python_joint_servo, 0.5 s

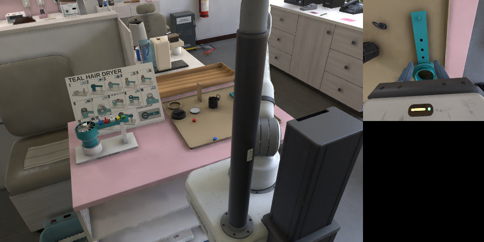R joints 31 50 81 0 50 -29, 604 -325 64, -1 1 -100, -4 -100 -1, 54. Torso joints 562. Base. Camera -456 427 771, 78 -28 -56, -38 -92 -6
arm.servo_j([0.539, 0.873, 1.408, 0.001, 0.872, -0.499])
arm.gripper.move(0.054)
torso.move(0.562)
base.move(0.000, 0.000, 0.000)

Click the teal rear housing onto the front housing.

arm.servo_j([0.537, 0.941, 1.405, 0.001, 0.806, -0.498])
